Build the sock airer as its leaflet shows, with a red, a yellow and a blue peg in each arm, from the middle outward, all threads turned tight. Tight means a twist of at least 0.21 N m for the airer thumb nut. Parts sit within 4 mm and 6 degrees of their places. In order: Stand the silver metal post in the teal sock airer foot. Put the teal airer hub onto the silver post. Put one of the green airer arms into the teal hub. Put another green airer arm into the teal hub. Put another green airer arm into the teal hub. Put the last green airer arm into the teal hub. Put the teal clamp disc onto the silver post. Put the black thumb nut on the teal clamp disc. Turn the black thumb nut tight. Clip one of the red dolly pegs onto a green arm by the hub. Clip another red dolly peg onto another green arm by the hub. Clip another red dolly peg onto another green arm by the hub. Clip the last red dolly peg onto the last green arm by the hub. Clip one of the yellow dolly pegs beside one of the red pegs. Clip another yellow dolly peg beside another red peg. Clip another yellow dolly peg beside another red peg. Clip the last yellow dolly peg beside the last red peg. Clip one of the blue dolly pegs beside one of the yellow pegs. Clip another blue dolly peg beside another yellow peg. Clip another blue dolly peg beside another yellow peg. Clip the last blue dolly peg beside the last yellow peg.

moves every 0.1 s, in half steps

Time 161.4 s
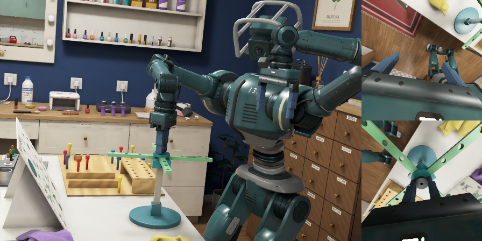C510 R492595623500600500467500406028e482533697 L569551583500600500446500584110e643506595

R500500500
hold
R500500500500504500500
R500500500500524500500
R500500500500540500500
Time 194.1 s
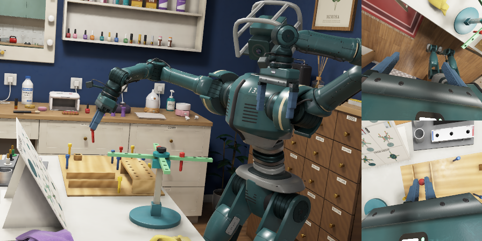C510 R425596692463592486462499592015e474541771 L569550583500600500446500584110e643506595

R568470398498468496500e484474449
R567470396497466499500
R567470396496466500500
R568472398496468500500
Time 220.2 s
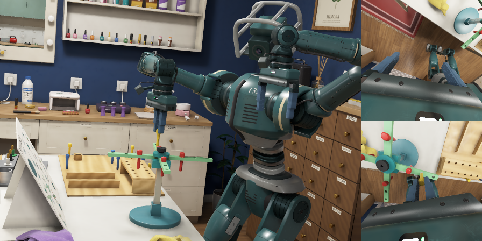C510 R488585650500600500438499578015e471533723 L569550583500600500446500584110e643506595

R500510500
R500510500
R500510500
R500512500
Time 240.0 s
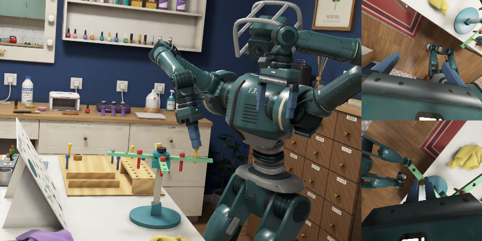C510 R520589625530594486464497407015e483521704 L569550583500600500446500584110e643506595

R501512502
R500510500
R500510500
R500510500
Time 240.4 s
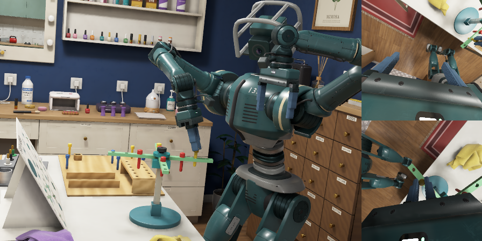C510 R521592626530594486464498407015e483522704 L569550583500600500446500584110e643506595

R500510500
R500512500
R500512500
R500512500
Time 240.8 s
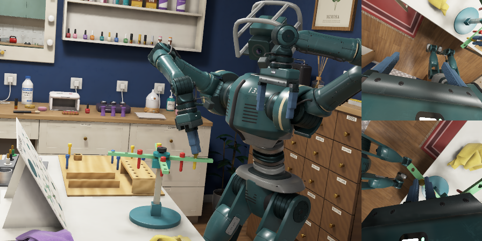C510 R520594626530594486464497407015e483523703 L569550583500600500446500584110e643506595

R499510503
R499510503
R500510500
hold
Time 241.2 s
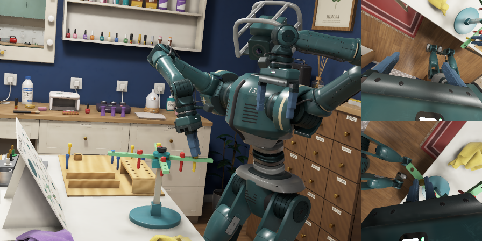C510 R520596626530594486464498407015e482524703 L569550583500600500446500584110e643506595

R500502500
hold
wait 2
R500500500500500500513
hold
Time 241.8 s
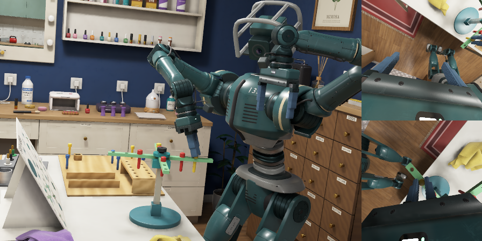C510 R520597626530594486464498407020e482524703 L569550583500600500446500584110e643506595

hold
hold
hold
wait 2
R500482500
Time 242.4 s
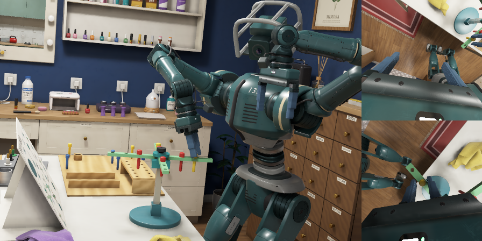C510 R520597626530594486464498407028e482524703 L569550583500600500446500584110e643506595

R499466503
R492460511499494503500
R479462525497486506500
R456468550495474512500
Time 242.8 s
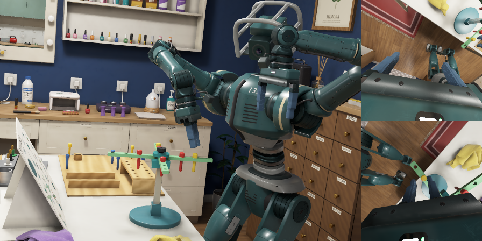C510 R518588628529595486469495405028e482520707 L569551583500600500446500584110e643506595

R437482574495462516500
R422494589496452518500
R416504597497448520500
R416510597497446520500
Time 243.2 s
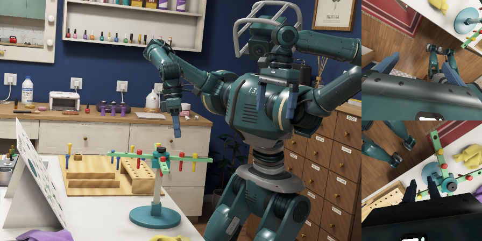C510 R502586647520597490503490401028e476520725 L569550583500600500446500584110e643506595

R415516600499444519500
R415520600501444520500e489518590
R414520598501446520500e495518589
R415520600502446517500e499524589
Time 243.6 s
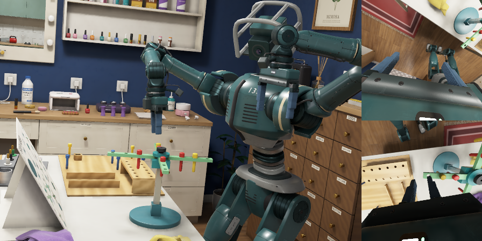C510 R486589666511599495540491409028e473525746 L569551583500600500446500584110e643506595

R416522599506446515500e503528582
R414520598508444516500e508528579
R412520599508444516500e513532579
R414520598508444516500e517530575
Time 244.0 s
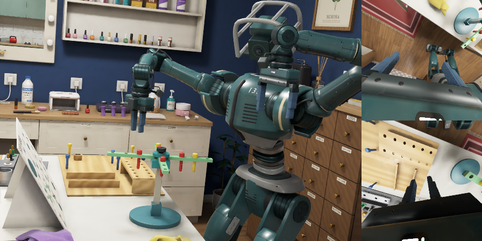C510 R464594690499600501578502437028e474531764 L569551583500600500446500584110e643506595

R414520598509446513500e520528568
R414520598514446513500e522526559
R413520600515444512500
R416518597515446510500
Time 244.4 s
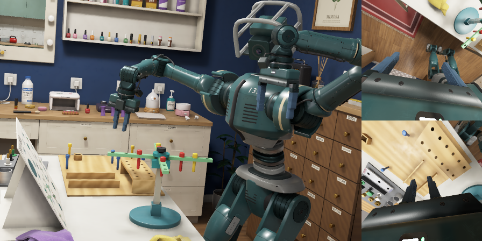C510 R446599711488599507596513475028e479538778 L569551583500600500446500584110e643506595

R415520600517446511500
R416518597519446510500
R414518598519446510500
R412518599521446509500e519514526
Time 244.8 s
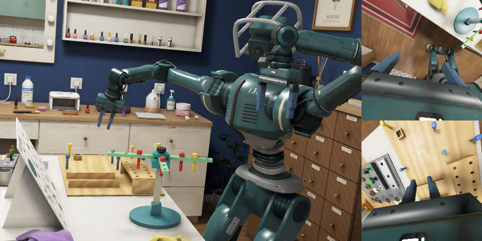C510 R427603733477597512596520518028e484544787 L569550583500600500446500584110e643506595

R415518600523446508500e516514521
R414518598524448507500e510520515
R415522595525450505500e503518505
R413528596525448505500e496508497
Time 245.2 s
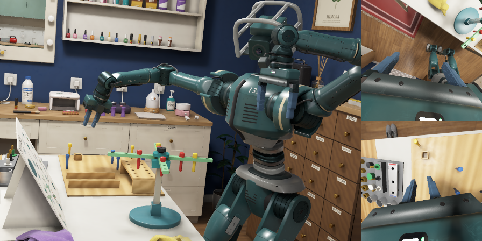C510 R408607755468593518580517557028e486548790 L569550583500600500446500584110e643506595

R416532594525450505500
R422538589526454507500
R428548579525458505500
R444554557520470503500
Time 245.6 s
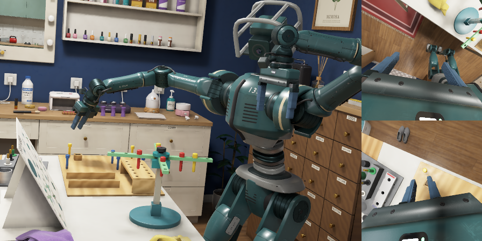C510 R391616775459588522555505583028e483550787 L569550583500600500446500584110e643506595

R462556536513480502500
R480548517506490503500
R490532503
R496516497501498502500
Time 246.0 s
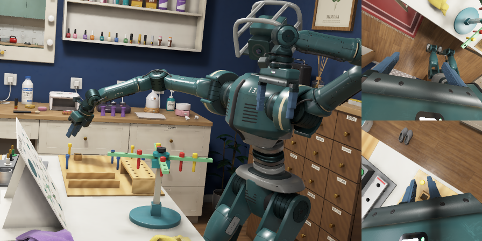C510 R386626780455586523547500588028e480553783 L569550583500600500446500584110e643506595

hold
R502500499500500500500
R500500500
hold
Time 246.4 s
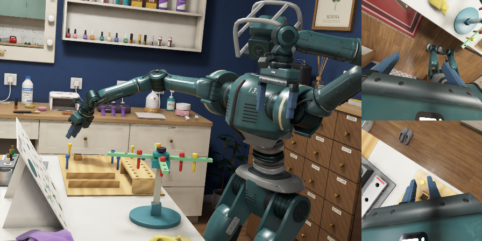C510 R386627780455586523546500589028e480553783 L569550583500600500446500584110e643506595

R499502498
R499512498
R498524496
R498532496
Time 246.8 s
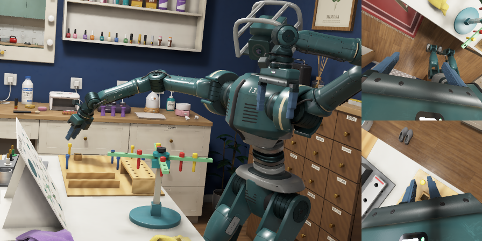C510 R386629780455586523546500589028e479554781 L569550583500600500446500584110e643506595

R499532498
R500526500
R500520500
R500512500
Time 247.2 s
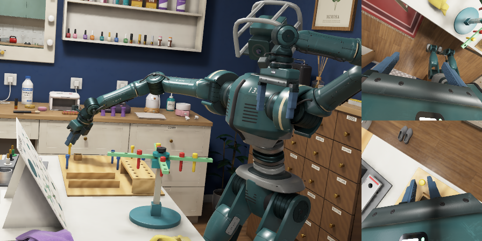C510 R386635779455586523546500589028e477557779 L569550583500600500446500584110e643506595

hold
hold
R500498500500498500472
hold
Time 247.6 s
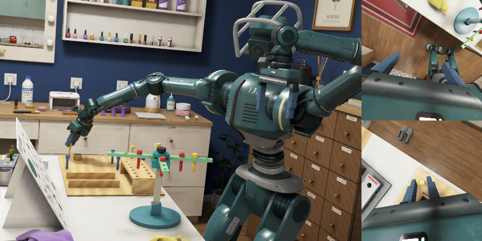C510 R386636779455586523546500589026e477557779 L569550583500600500446500584110e643506595

hold
hold
hold
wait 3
R500484500
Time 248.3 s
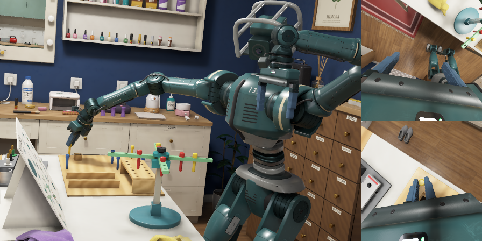C510 R386636779455586523546500589015e478557779 L569550583500600500446500584110e643506595

R501464497
R504442491499498498500
R509426479501494497500
R522420457502488495500
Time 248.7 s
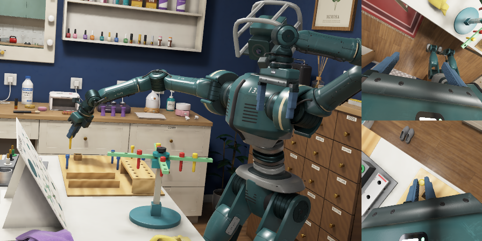C510 R387624777455587522544500590015e480553783 L569550583500600500446500584110e643506595

R532424433501482493500
R541434415500476491500
R546446403499472489500
R549456395499470489500
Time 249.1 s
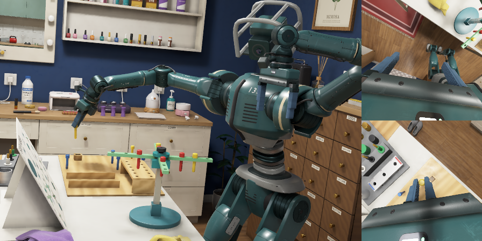C510 R395609759457589514527498596015e484549788 L569550583500600500446500584110e643506595

R549466392499470489500
R552472389500468491500
R554474388500466491500
R553476390498468492500e485478476
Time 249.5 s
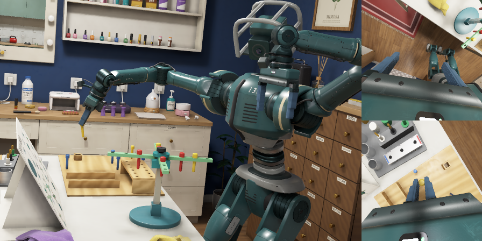C510 R407602736461592505504497600015e482546785 L569550583500600500446500584110e643506595

R554476388497468495500
R552476389497466495500
R553476390497466495500
R552476389498466496500
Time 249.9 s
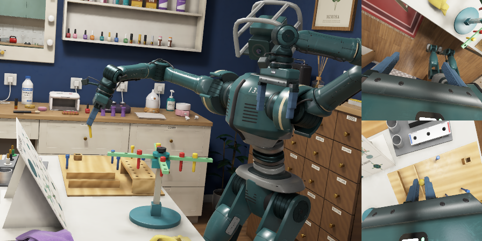C510 R419596711465593493478499598015e478542778 L569550583500600500446500584110e643506595

R553476390496468497500e479474452
R553476390496468497500
R553474390496466500500
R552476389496466500500
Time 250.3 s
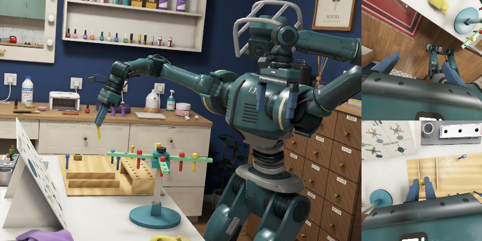C510 R429591690469594485457501590015e474537767 L569550583500600500446500584110e643506595

R551476391496468500500
R553474390495468503500e487478432
R553474390493468504500e491478432
R553472390493468504500e494482429
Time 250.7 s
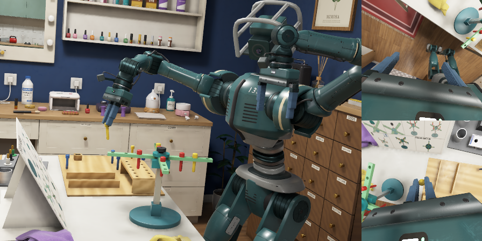C510 R442585662473592472434503575015e471532752 L569551583500600500446500584110e643506595

R551474391494466506500e496486425
R551476391494468506500
R551478391494468506500
R550480394493470508500
